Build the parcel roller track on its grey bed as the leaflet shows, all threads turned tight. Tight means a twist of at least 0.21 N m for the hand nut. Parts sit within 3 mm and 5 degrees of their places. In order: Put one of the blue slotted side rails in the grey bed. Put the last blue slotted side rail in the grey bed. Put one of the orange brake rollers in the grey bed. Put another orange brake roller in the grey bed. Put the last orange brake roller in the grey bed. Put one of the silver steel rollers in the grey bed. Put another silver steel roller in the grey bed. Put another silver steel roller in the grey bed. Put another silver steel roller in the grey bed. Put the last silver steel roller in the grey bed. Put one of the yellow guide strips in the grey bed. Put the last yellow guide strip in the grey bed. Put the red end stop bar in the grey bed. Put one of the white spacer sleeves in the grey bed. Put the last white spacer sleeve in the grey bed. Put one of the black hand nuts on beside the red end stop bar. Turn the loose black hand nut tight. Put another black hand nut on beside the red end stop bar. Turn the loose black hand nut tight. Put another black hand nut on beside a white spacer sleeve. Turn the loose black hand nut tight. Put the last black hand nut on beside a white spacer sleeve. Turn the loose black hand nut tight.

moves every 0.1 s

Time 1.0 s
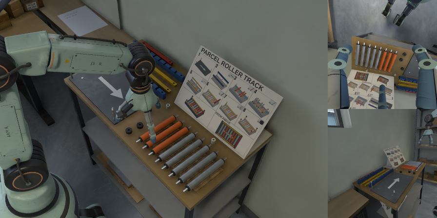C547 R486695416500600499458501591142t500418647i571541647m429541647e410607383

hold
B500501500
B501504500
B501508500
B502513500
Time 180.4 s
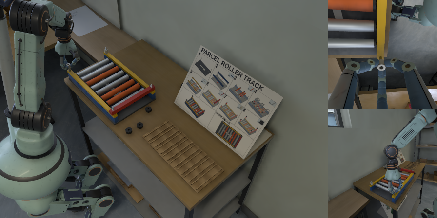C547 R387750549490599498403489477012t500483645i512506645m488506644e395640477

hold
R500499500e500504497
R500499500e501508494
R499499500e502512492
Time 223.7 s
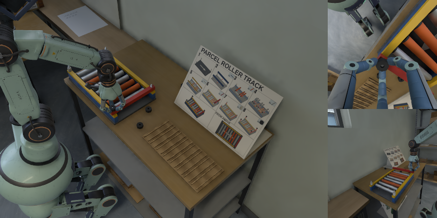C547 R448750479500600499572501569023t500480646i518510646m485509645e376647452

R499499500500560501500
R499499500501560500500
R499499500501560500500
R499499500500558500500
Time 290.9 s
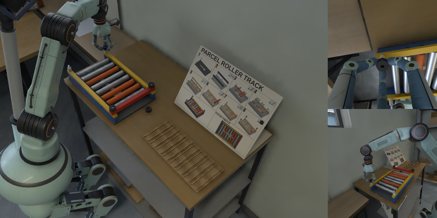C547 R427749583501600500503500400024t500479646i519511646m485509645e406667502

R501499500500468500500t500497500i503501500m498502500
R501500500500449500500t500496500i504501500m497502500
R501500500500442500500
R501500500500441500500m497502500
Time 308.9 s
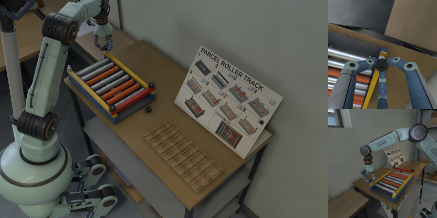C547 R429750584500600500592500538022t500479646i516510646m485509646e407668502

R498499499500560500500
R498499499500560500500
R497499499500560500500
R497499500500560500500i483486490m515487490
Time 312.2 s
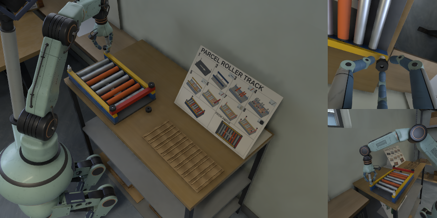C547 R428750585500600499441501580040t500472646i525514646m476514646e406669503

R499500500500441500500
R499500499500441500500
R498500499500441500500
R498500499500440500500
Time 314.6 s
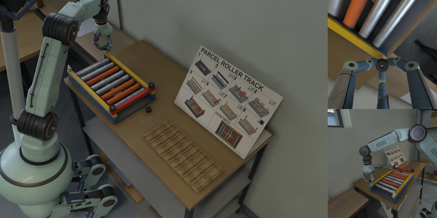C547 R428750585501600498433501574023t500479645i517510645m485509644e406669503

R501498499500560500500
R500499499500560500500
R500499499500559500500
R500498499500560500500
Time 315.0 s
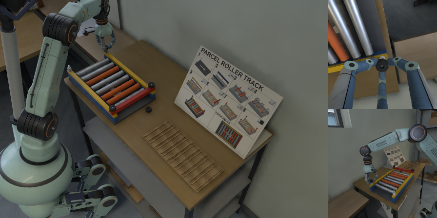C547 R428750584500600499516501599023t500479645i517510645m485509644e407668503

R499498499500560500500
R499498499500559500500
R499498499500559500500
R499498499501557500500
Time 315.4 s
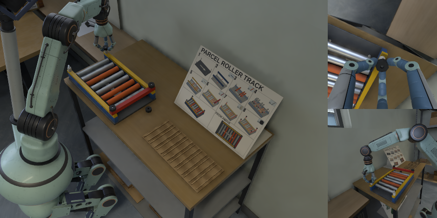C547 R428750584500600499587500549023t500479645i517510645m485509644e407668502

R499498499501545500500
R499498500500530500500
R499498500500524500500
R499498500500523500500
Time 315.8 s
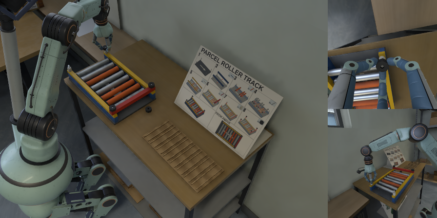C547 R428750583500600500600500498023t500480645i518510645m485510644e406667502

R499498500500522500500i486491491m509491494
R499498500500522500500
R499498500500523500500i484492491m508489494
R499498501500523500500
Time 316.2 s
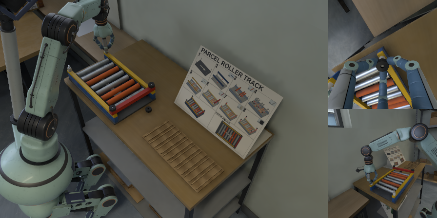C547 R428750583500600500594500465023t500480645i519508645m486511644e406667502

R499498501500523499500
R499498501500522499500
R499498501501517500500i483494491m507488494
R500499500501511500500
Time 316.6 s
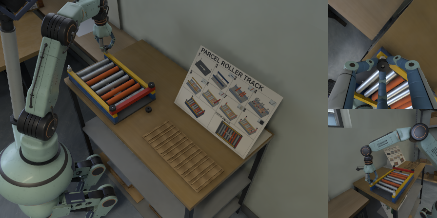C547 R428750583501600500579499438023t500481645i520508645m485508644e406667502

R500499500500508500500i481495491m508491495
R500498500500508500500
R501498500500508500500i479496490m508492495
R501499500500508500500
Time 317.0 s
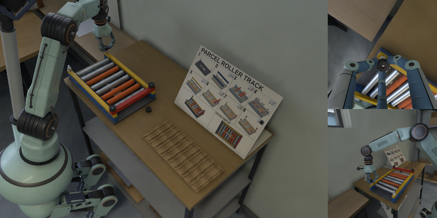C547 R427750583501600500571500430022t500481645i520508645m485508644e406667501

R501499500500508500500
R501498500500508500500
R501499500500508499500i478497490m508493496
R501499500500508499500
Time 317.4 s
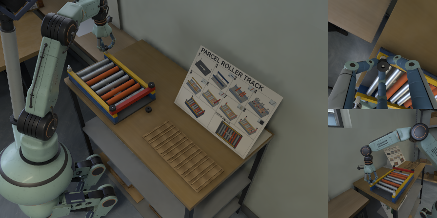C547 R427750584501600500563499422022t500481645i520508645m485508644e406667502

R501498500500508500500
R500500500500500500500i478498490
hold
hold
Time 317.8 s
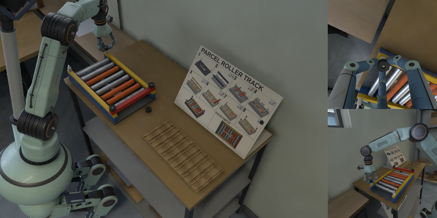C547 R427750584501600500561499421023t500481645i520508645m485509644e406667502

Ri477498490m509492495
hold
Rt500509496i478497490m508492495
Rt500504498i490498496m504496498
Rt500499500i501500500m500500501
Rt500498500i502501500m498501500
Rt500496500i503503500m496502500
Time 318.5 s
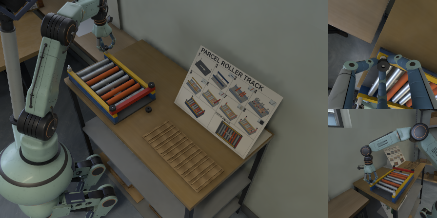C547 R427750584501600500561499421027t500479645i523509646m483509645e406667502

hold
hold
Rt500497501i500502500m497502501
Rt500497501m496502501
Rt500497501i500502501m496502502
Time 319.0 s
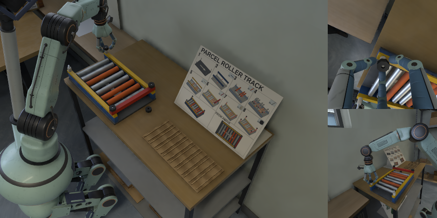C547 R427750584501600500561499421034t500475646i524512646m479512645e406667502

R500499500t500498501i500502501
Rm498501501
Rt500499500i500501500m499501500
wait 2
R500499500
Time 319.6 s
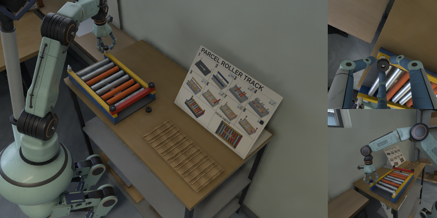C547 R427750584501600500561499421039t500472646i524514647m476514646e406667502

R500494500
R500488500
R500477500
R500468500
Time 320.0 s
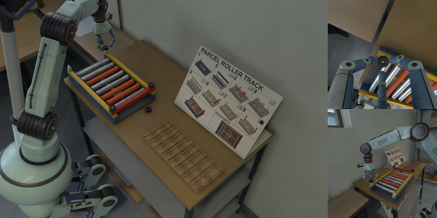C547 R427744584501600500561499421039t500472646i524514647m476514646e405666501

R500469500
R500477500
R500488500
R500497500
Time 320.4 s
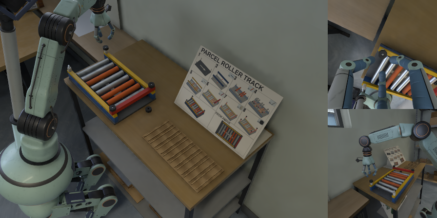C547 R427734583501600500561499421039t500472646i524514647m476514646e405665499

hold
hold
hold
B498502500
B493508500
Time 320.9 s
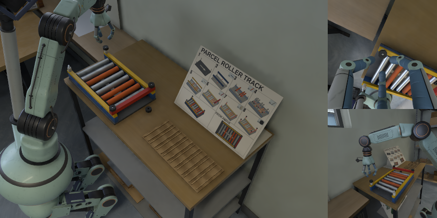C547 R427734583501600500561499421039t500472646i524514647m476514646e404665500

B485516500
B478524500
B474528500
B473529500
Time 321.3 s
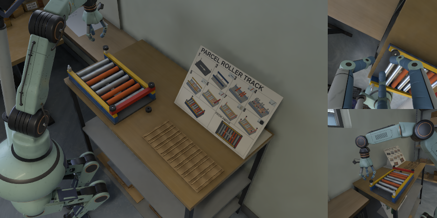C547 R415734588501600500561499421039t500472646i524514647m476514646e393665504

B475527500
R500500500 B480523500
B487515500
B494507500
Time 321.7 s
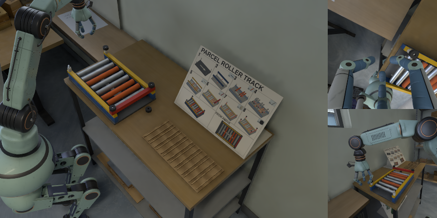C547 R402734594502600500561499421039t500472646i524514647m476514646e380665510

hold
hold
hold
hold
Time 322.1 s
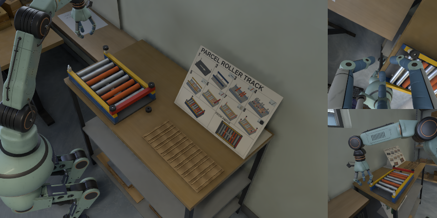C547 R403734594501600500561499421039t500472646i524514647m476514646e380665510

hold
R501496498500498500500
R504492495500495500500
R512490486500487500500
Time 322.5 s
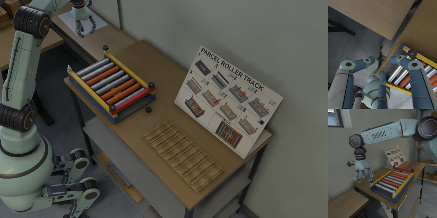C547 R404732592501600500566499424039t500472646i524514647m476514646e380665509

R522491475500477500500
R532492464500467500500
R538494456500460500500
R540496453500456500500
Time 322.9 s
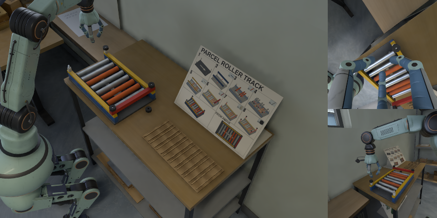C547 R418729575501600501594500467039t500472646i524514647m476514646e382660498

R541498452500454500500
R542499451499454499500
R541501452499454499500
R541502452499453500500
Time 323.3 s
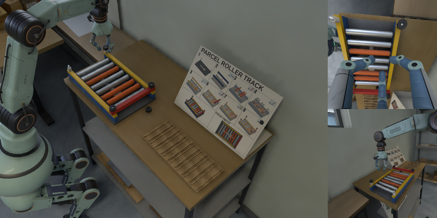C547 R436729554500600500594500535039t500472646i524514647m476514646e383656486

R541503453499454500500
R542505452499454499500
R542506452499453499500
R541508453499454499500
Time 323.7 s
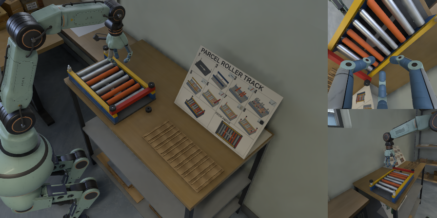C547 R454731533499600500550501587039t500472646i524514647m476514646e386655481

R541510454499455499500
R541512453499454499500
R540514454500455499500
R539518454500456500500
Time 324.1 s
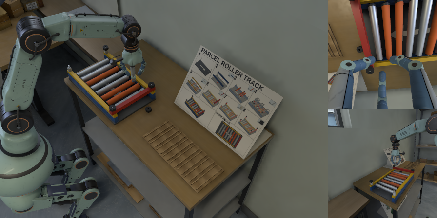C547 R471737513499600500484500599039t500472646i524514647m476514646e392658479

R537523456499458499500
R534531460499461499500
R527536468499468499500
R517540480499480499500
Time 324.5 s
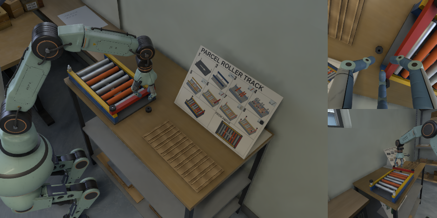C547 R484750496499600499437500578039t500472646i524514647m476514646e402663478

R508539492499491499500
R502530499
R500519500
R500509500
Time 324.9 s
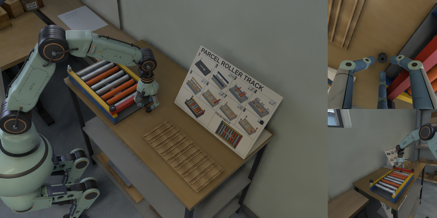C547 R485762495500600498434501575039t500472646i524514647m476514646e407666478

hold
hold
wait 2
R499504500t500501499i497498499m502499499
R499508500500499500500t500505499i493496498m507496498
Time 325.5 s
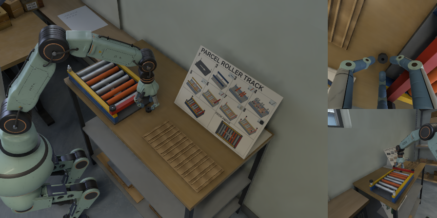C547 R485762495500600498434501575038t500473646i524514646m476514646e407666478

R499513500t500501500i498499500m501499500
R500516500t500503500i496498499m504498499
R500514501t500500501i499500500m500500501
R500510501t500499501i502501501m498501501
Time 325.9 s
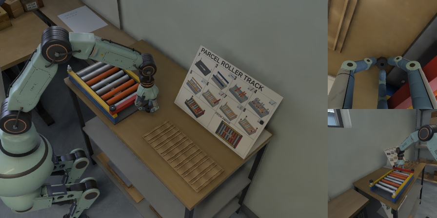C547 R485768495500600498433501574029t500476646i519511645m481511645e409668479

R500505500
R500502500m497502501
Rm497502501
Rm498502501
Rm498502501
Rt500505500i496498500m504499500
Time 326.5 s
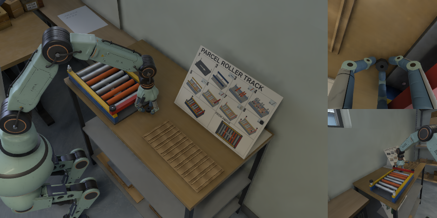C547 R485770495500600499433501574034t500475647i522512647m478512647e409668479

Rm505498500
Rt500505500i496497500m505497500
Rt500502499i498499499m502498499
Rt500505498i494496497m505497497
